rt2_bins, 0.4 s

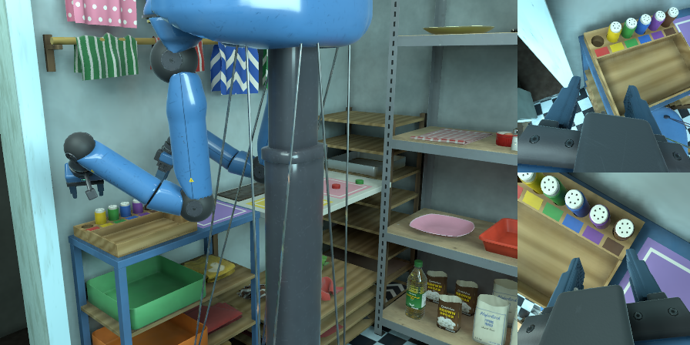R 495 -10 872, 33 27 -90, 63 -78 0, 58. L 388 309 936, 61 -36 -71, -50 -86 0, 60. Base. Camera -889 970 1323, 66 -71 -24, -74 -68 -1

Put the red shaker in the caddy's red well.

0 121 58 129 128 128 94 98 128 128 128 128 128 128 92 128 128 128
